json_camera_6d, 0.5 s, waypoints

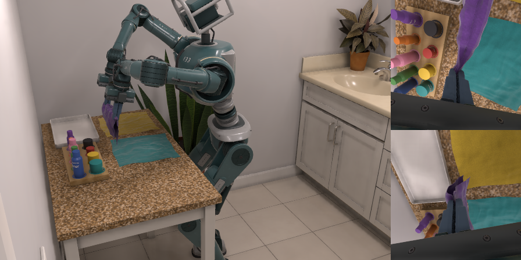R -392 -125 1832, -23 92 30, 90 8 43, 2. L -323 -53 1669, -23 93 30, 89 8 44, 2. Base. Camera 785, -1 -91 -40
{"right": {"position": [-0.392, -0.125, 1.832], "rotation": [-0.377, -0.373, 0.848, 0.897, 0.081, 0.435], "gripper": 0.002}, "left": {"position": [-0.323, -0.053, 1.669], "rotation": [-0.383, -0.369, 0.847, 0.895, 0.078, 0.439], "gripper": 0.002}, "base": [0.000, 0.000, 0.000]}

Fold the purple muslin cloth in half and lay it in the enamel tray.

{"right": {"position": [-0.392, -0.145, 1.823], "rotation": [-0.376, -0.373, 0.848, 0.897, 0.082, 0.434], "gripper": 0.000}, "left": {"position": [-0.323, -0.074, 1.660], "rotation": [-0.383, -0.369, 0.847, 0.895, 0.079, 0.440], "gripper": 0.000}, "base": [0.000, 0.000, 0.000]}
